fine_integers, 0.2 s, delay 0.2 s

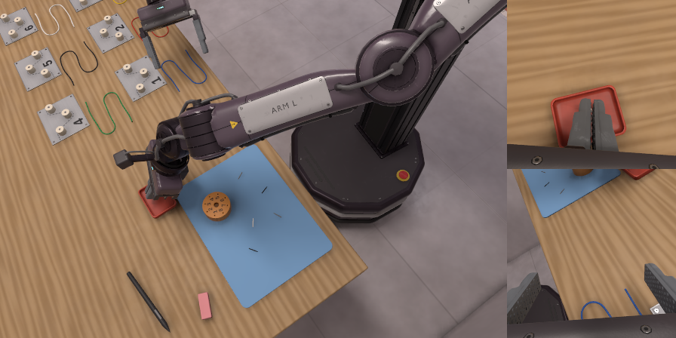R 521 -172 107, 11 75 -66, 93 -31 -19, 110. L 715 81 40, 51 -11 -85, -21 -98 0, 2. Camera 623 468 764, -15 -41 -90, -88 47 -6
52140,-17175,10722,-20081,-13279,-7330,11000,71534,8067,4015,29533,-3185,8298,181

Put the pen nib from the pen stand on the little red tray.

52140,-17171,10718,-20087,-13288,-7335,11000,71571,7984,2923,29533,-3202,8295,520
